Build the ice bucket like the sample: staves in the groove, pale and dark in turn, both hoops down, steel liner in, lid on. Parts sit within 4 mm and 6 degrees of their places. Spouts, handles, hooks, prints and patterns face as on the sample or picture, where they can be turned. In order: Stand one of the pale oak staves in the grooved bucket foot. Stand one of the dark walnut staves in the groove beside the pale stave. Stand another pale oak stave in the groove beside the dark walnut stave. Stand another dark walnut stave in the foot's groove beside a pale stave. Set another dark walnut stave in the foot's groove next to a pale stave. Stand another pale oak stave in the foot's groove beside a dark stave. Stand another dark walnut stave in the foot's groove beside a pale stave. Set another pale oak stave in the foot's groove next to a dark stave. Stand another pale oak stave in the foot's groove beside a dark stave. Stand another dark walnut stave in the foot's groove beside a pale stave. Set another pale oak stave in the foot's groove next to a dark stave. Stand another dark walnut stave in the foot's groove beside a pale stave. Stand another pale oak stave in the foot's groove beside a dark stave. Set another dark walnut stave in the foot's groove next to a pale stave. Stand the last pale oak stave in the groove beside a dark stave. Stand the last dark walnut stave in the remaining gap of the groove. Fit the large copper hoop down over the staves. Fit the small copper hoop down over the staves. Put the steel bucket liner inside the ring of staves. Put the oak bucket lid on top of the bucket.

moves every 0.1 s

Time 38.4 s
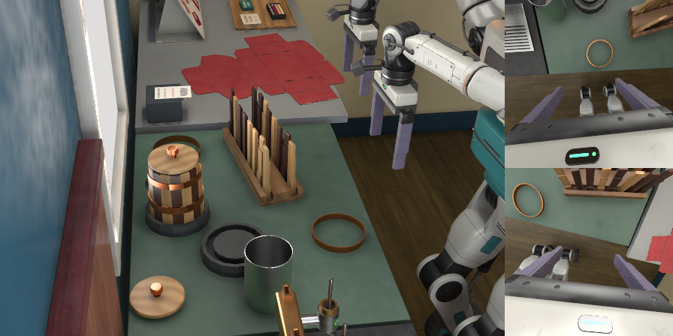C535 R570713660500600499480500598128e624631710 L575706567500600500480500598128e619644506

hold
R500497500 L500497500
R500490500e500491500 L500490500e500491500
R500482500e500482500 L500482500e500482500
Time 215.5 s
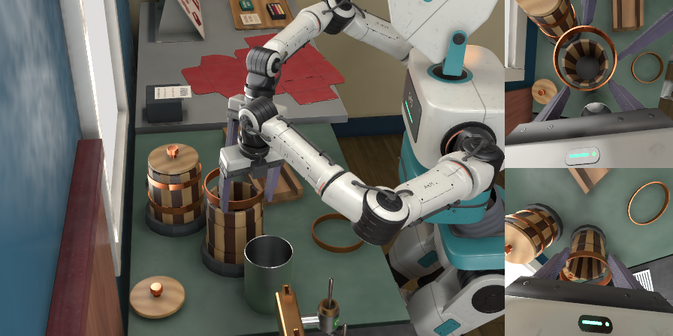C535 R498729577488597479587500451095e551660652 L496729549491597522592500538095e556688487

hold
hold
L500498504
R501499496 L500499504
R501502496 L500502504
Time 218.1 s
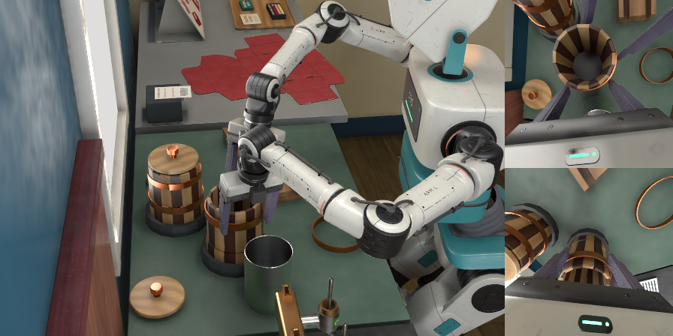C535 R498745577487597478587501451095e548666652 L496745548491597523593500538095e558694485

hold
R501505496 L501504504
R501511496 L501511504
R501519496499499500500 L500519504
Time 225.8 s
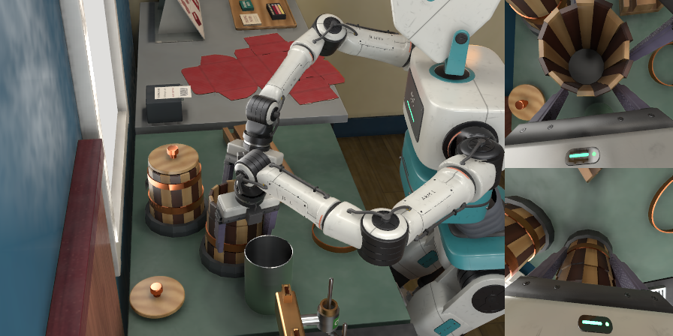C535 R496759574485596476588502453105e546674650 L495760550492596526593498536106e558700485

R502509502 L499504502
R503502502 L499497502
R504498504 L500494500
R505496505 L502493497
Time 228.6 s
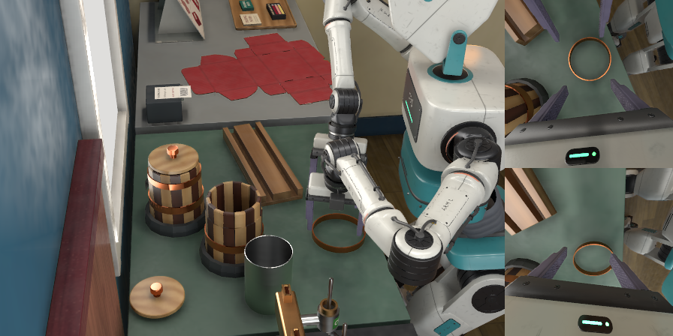C535 R554766595494596474598500479105e557651669 L550761562505597525598500482105e571700474

R517505506501498500500 L509526506501502500500
R511503504501498499500 L503517501500501500500
R505502502 L500508500
L499502500
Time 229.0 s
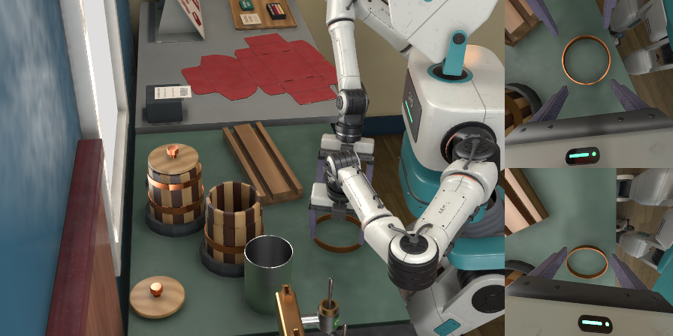C535 R558767597495597475598500481105e558650668 L552767563505597525598500481105e571703474

R500500500500500500500
hold
R500501500500500500490 L500501500500500500490
R500506500 L500506500
R501511499 L501511499
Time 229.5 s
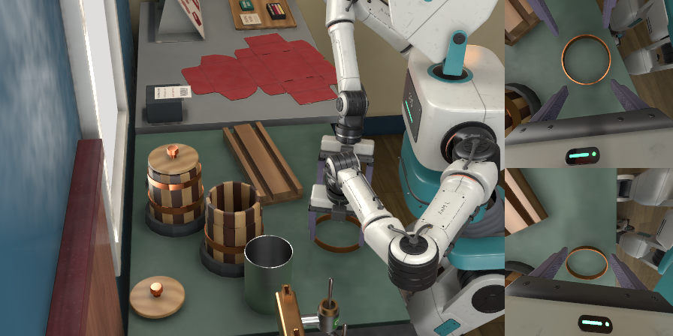C535 R558769597495597475598500481095e557651668 L552769563505597525598500481103e571704474

R501516499 L500517499e501503500
R500520500 L500520500
R500518500 L500517500
R500513500 L500513500
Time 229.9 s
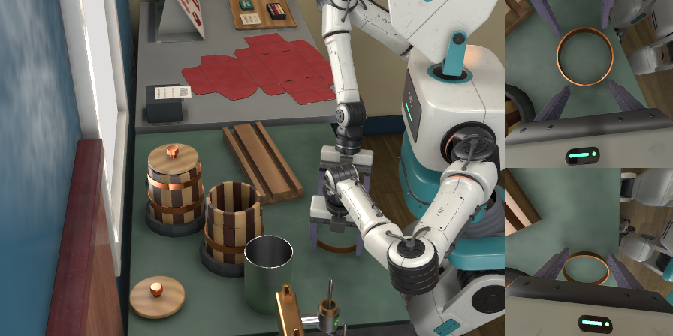C535 R559777596495597475598500481095e554655663 L552776562505597525598500481095e571706474

R500507500e498502495 L500507500
hold
hold
hold
hold
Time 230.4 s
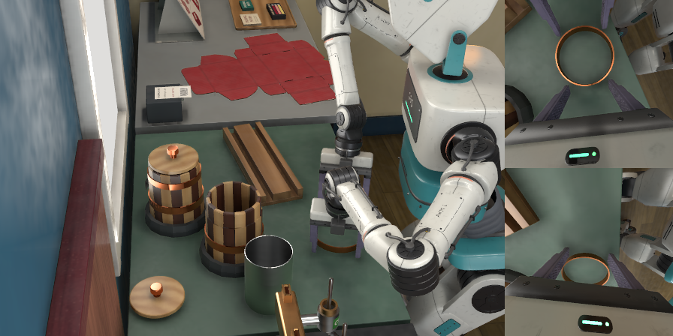C535 R559778596495597475598500481095e554655662 L552777562505597525598500481095e571707474

R499500496 L501500505
R498500492 L502500509
R498500491 L502500509
R498500492 L501500508
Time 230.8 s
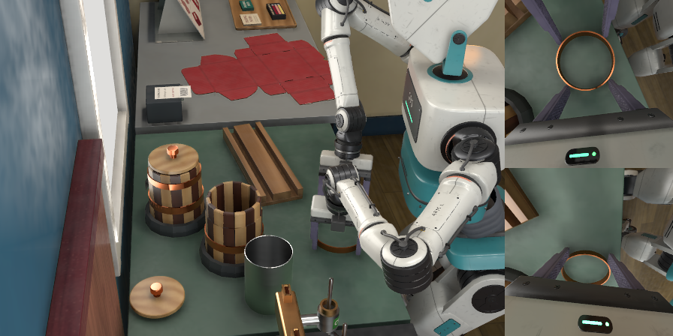C535 R558778594495597476598500481096e553656660 L552778565505597524598500481095e569708476

R499500494499500501497
R499499495498500501509 L501499505502500500497
R499493495 L501493504502500500509
R499484495 L501485505
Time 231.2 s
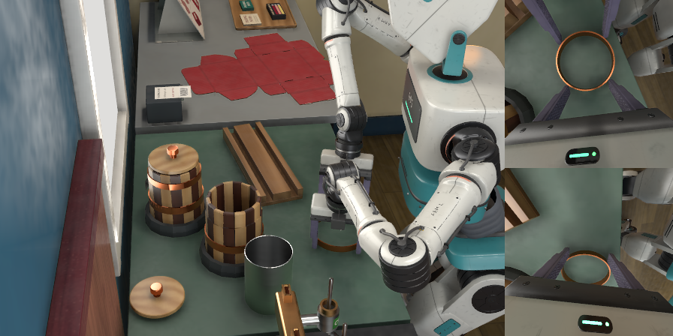C535 R558776594495597476598500480095e554655659 L552776565505597524598500481096e568707476

R499470495 L501471505
R499457495 L501458505
R499449495498499500500 L500450504
R498446494 L500446504e497476500
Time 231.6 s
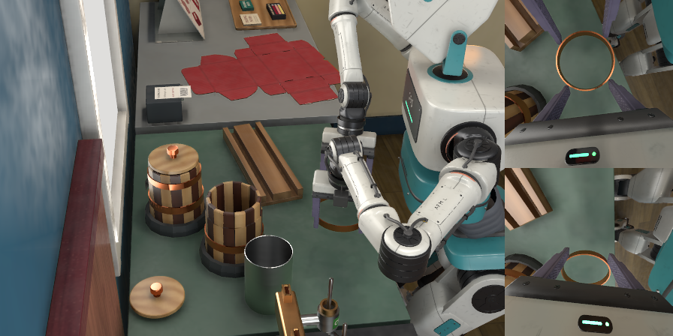C535 R558758594495597477598501480095e559648669 L552757565505597523598500481095e567701477

R495445492 L496445502502500500490
R491446489 L492447498
R484450484 L485451493
R475454476 L477456489503500500508
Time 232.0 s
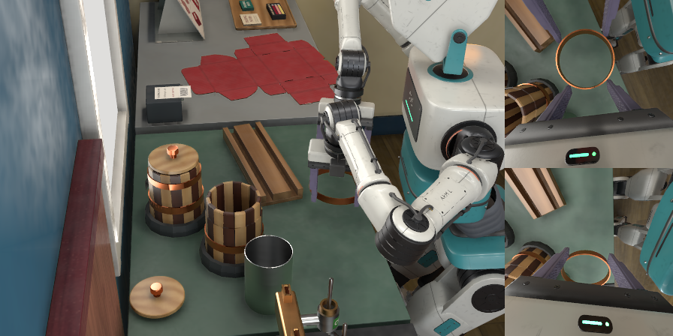C535 R553736591495597478598501480095e564644676 L547735561505597522598500481086e566691477

R466467470e495504487 L467469483
R458480466e489509478 L460481479e504497497
R453489469e484514476 L455490478503500500500e500498500
R450494474e483517477 L451494482503500500497e494500505
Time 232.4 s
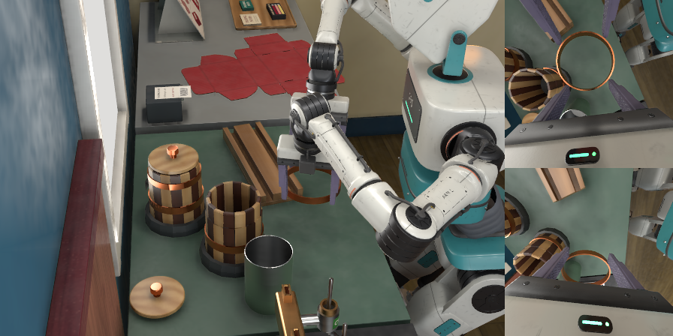C535 R535728579496597477598500481095e560648668 L529728551506597524598499481096e566689477

R448497480e484519479 L449498488e486500512
R446499485497500501500e485521480 L447500493501499501496
R445500490e487521481 L446500499
R445501494 L446501503
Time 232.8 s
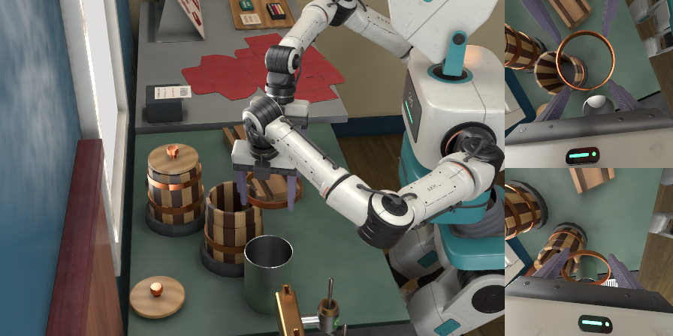C535 R511728576496597477598499482095e553657658 L506728547506597524598499481092e558688485

R448501497 L449501506502500501500
R454501499 L455502507
R466501499 L467501507502500501503
R479501498 L480500506
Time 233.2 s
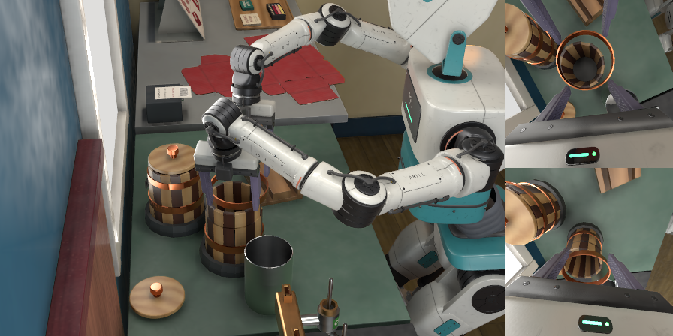C535 R494729577496597476598499482095e549666649 L489729548506597524598498481092e548687498

R490499497 L491499505
R496499496
hold
hold
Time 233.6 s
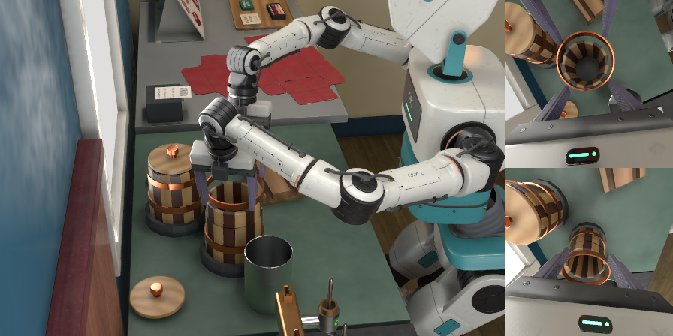C535 R493729577495597476598500482095e549667647 L487729548505597524598499481095e547687500

hold
hold
R498502497497501501500 L499501504500500501500
R497507497496501501500 L498504504499500501500
R497509497 L498507504499500501497
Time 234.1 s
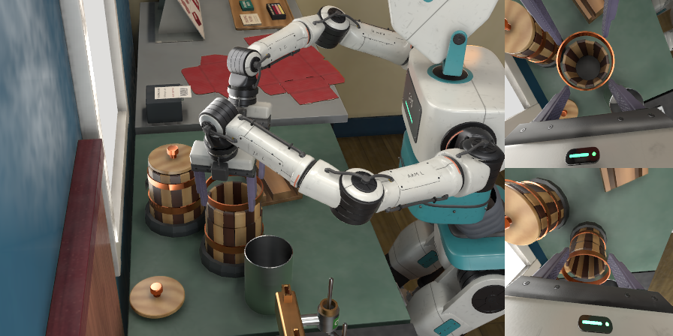C535 R492730577495596474598501481095e548668649 L487730548505597523598500481095e547687500

R498510497 L499509504500500500509
R500510497498500500500 L500509504
R500511497 L501510504
R500514497 L501514505e502503496
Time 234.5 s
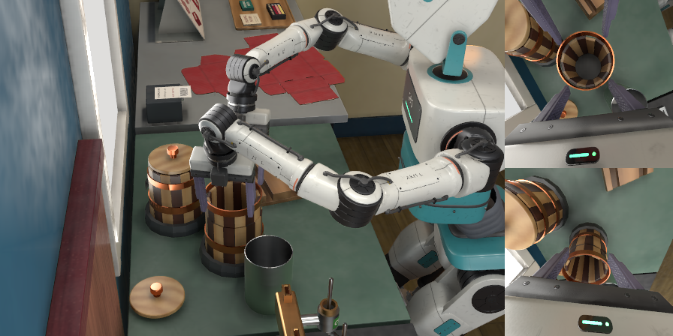C535 R492736577495596473598500482095e547670650 L486735549504598521598500481095e547689500

R500517497 L500517504e501506497
R500515497 L500515504e502508497
R500512497 L501513504
R501510496 L502510503
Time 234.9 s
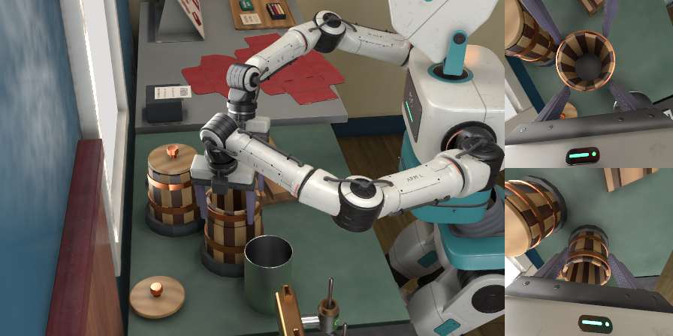C535 R492741578495596473598500481095e546672651 L487740549504597522598500481095e548691499

hold
hold
hold
R499503499499501501509 L498503498501500500510
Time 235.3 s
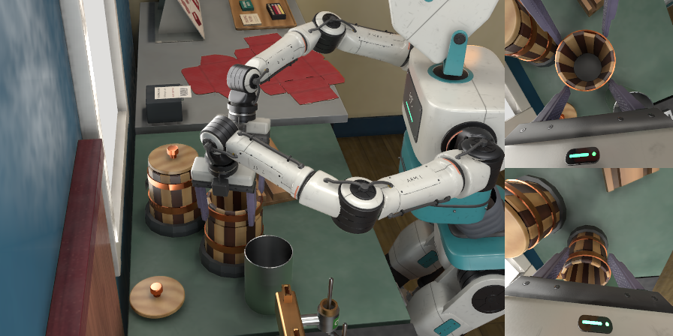C535 R492742578495596472598500481095e546673651 L487741549504597522598500481095e548692499

R500503503 L498502494
R500498503500500500500 L498496495
R499490501501500500500 L500489500502500500500
R499484496502500500500 L501486505502500500500
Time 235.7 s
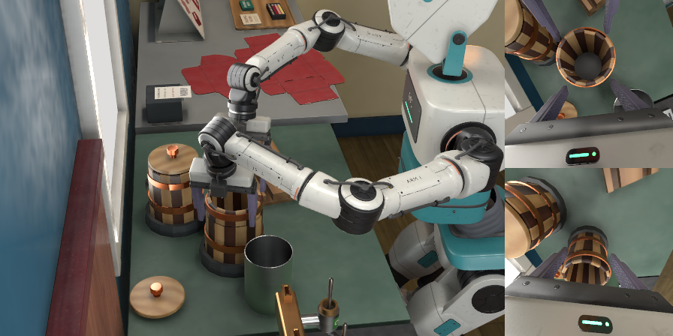C535 R492740578495596472598500481104e546672653 L486739548505597524598500481105e548691498

R499483493502500500500 L502486507502500500500
R499492492 L501494507
R499502493 L501503506
R499509495 L501509504
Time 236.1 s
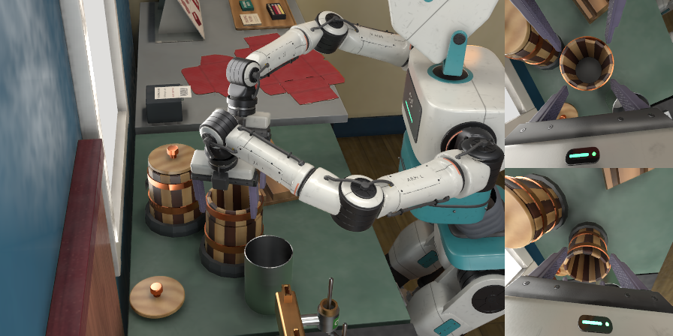C535 R492736575495596474598500481104e547671647 L487737551505597525598500481105e548691499

R499511499 L500511501
R500512500 L499512499
R499513500 L498515499
R499516500501500499500 L497518498
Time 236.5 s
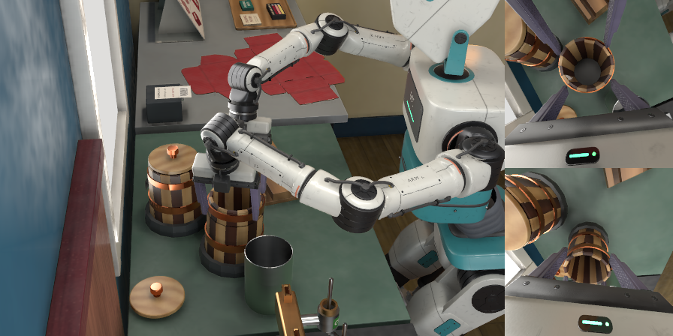C535 R492739574493596473598502481105e547673648 L488740551506597525598499481105e548692499

R499517501 L497516501
L497512499
L498510500
R502506500 L499506500
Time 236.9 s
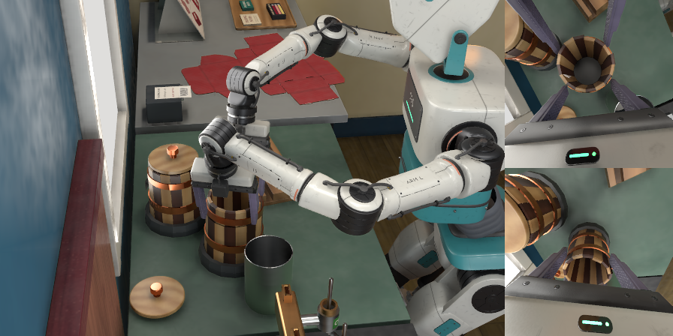C535 R491741575494596474598501481105e546674647 L487741551506596526598499481105e547693499

R502501500 L499501499
R502498502 L498498497
R503496504 L498496495
R501496504 L499496496
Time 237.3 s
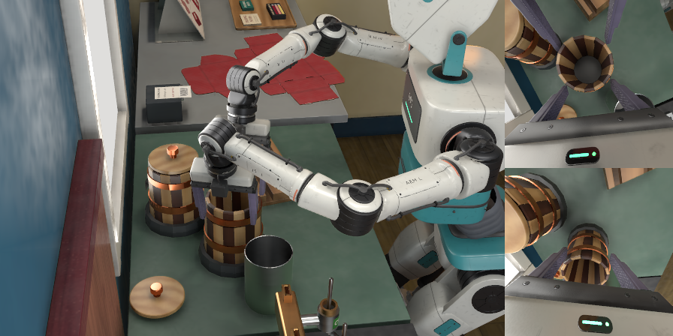C535 R492740576495597475598501481104e547673648 L487741550505597525598500481105e548693499

R500498502
hold
L500500500
hold
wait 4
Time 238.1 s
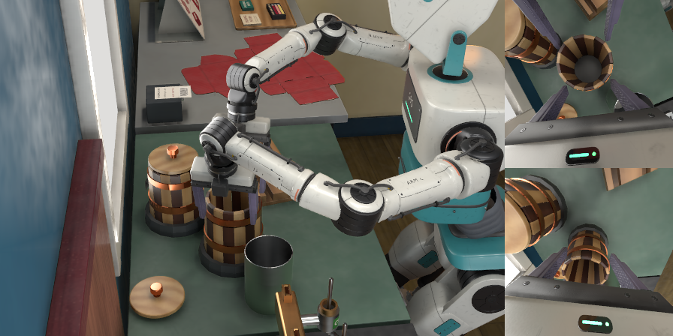C535 R492740576495597475598500481104e547672649 L487740550505597525598500481105e548692498

R500498500 L500499501
R499497499 L500497502
R499500496 L500500504
R499505494 L501504505
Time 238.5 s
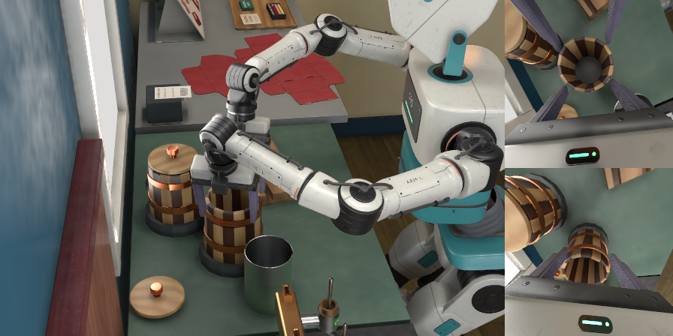C535 R492740575495597475598500481104e547673647 L487740551505597525598500481105e548692499

R498508496 L501508504
R499510499 L500510501e500500499
R500510500 L500510500
R501512501 L500513500
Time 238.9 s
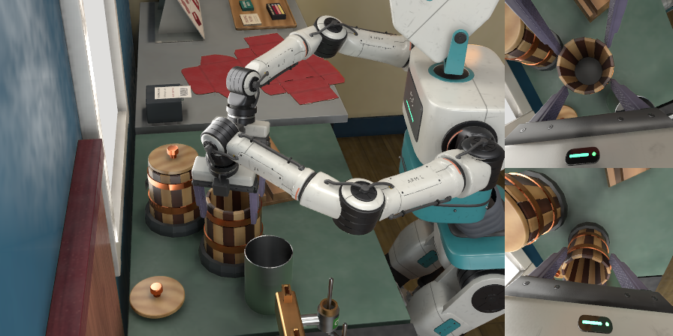C535 R491741574494596474598501481104e546674647 L487741551504596526598501481105e548692498

R500513500
R500512500
R500506501 L500505501
R501501502 L500500500
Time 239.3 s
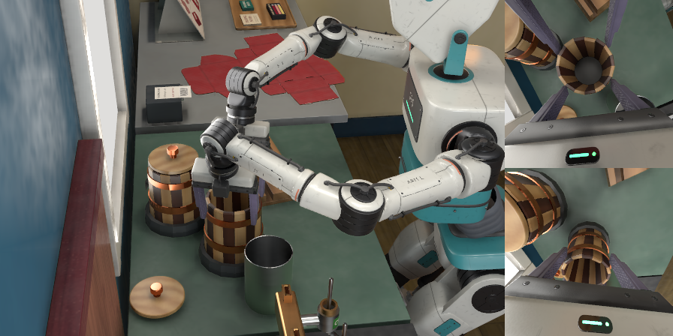C535 R491741574494596474598501481105e546674647 L487742551505596526598500481105e548693498

R501498504 L499497498
R502496506 L499495496
R501495504 L500495497
L500498498
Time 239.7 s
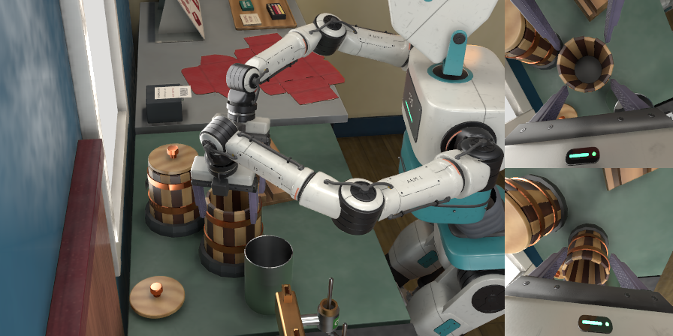C535 R492740576495597475598501481104e547673648 L487740550505597525598500481105e548692498

hold
hold
R500497500 L500497500
R500493500 L500493500
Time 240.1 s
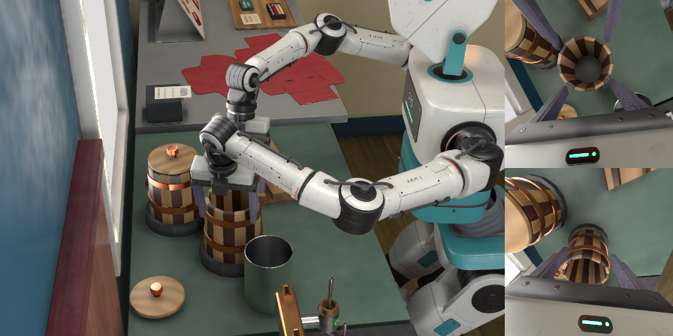C535 R492739576495597475598500481104e547672648 L487739550505597525598500481105e548691498

R500486500e504491497 L500486500
R500482500 L500482500
R500484500 L500484500
R500490500 L500490500
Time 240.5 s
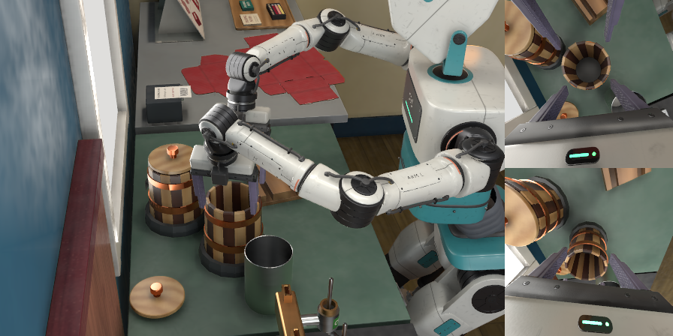C535 R492733576495597475598500481104e548669647 L487733550505597525598500481105e548689499

hold
R500499500
hold
hold
R505500503 L500499502499496499463
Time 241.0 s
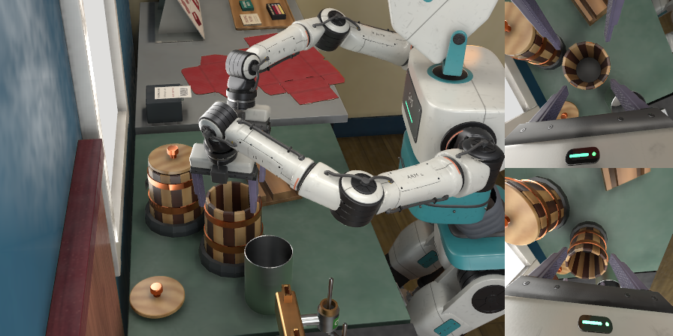C535 R492732576495597475598500481104e548669647 L487732550505597525598500482105e547688500

R511499507501500500500 L501497503498492498500
R520497515503500499500 L501495506496486497500
R529495521504500499500 L502494508494479496500
R538494528505500499500 L502492510493474496500e497489509
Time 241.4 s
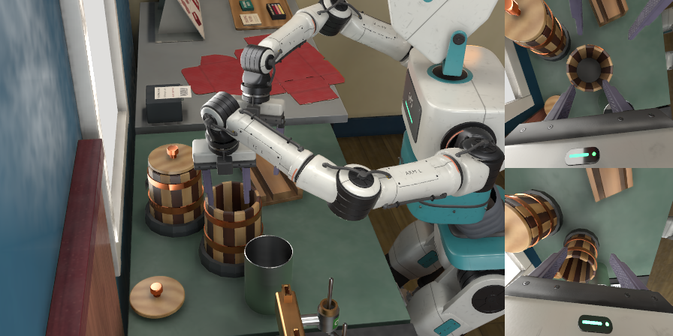C535 R502730583495598479598501481104e550663656 L487730553504598519600495508068e546686502

R545493532506500498500 L502491512493470496500e497488510
R548493534506500498500 L503491513493468497500e496487512
R548493535507500498500 L503491512492466497500
R548493535507500498500 L502494512493466497500
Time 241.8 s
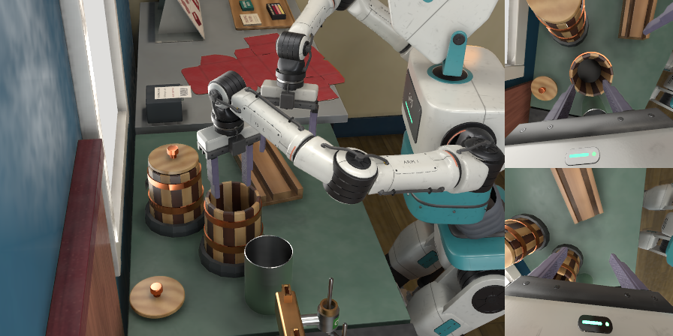C535 R523727598496599488598501481104e558652672 L488726558501600509583494555068e545681507

R548493534507500498500e522480526 L502500512493467498500
R548493534507500497500e523481524 L502510510494471499500
R546495533507500497500 L502518508495476500500
R536506525505500498500 L501524505497485500500
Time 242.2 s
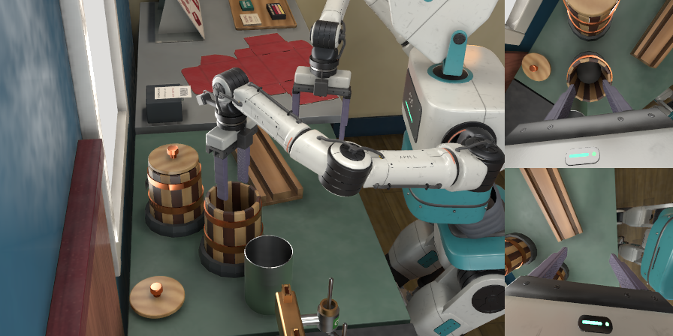C535 R544725612498600497598501481104e568644683 L489731562500600501555499584068e543680512

R524516517504500498500 L500526503499494500500
R512518509 L500522501500498500500
R504514502 L500514499
R501508500 L500506500
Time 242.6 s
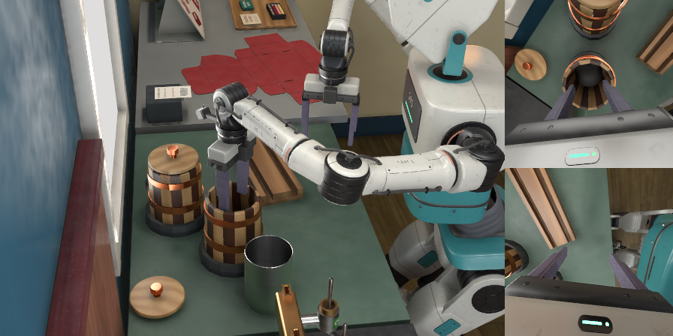C535 R549732615500600500598500481104e568645686 L489739563500600500552500586068e543685512

hold
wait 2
L500501500500500500522
L500502500
L500502500
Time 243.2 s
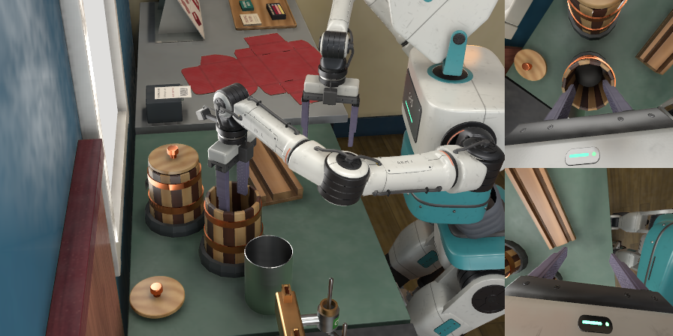C535 R548732615500600500598500481104e568645686 L489739563500600500552500586072e543685511

hold
hold
L500501499
hold
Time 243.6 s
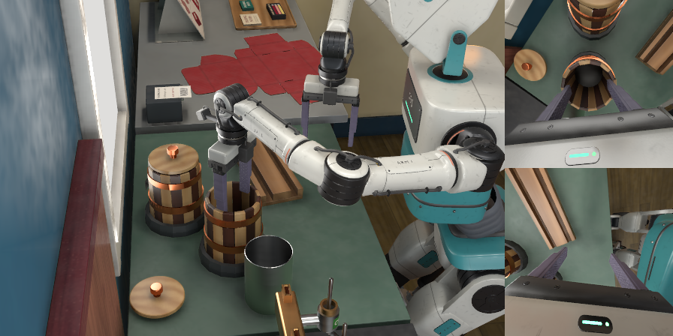C535 R549732615500600500598500481104e568645686 L489739563500600500552500586088e543685511

hold
hold
L500501500500500500479
hold
hold
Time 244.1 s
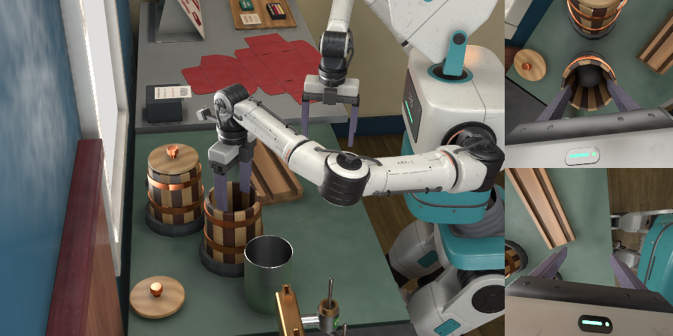C535 R549732615500600500598500481104e568645686 L489739563500600500552500586088e543685511

hold
hold
hold
L500498500
